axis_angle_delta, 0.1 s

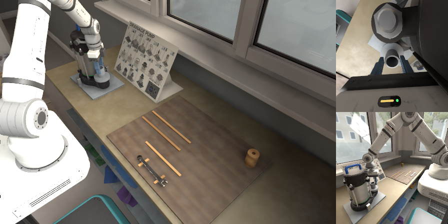R 488 380 130, 0 1 -100, 72 69 1, 46. Base. Camera 45 -650 809, 49 55 -68, 74 -67 -1

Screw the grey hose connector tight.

rotation: 0.00 0.00 -1.00 21.5; gripper: 3.6
base: 0.0 0.0 0.0
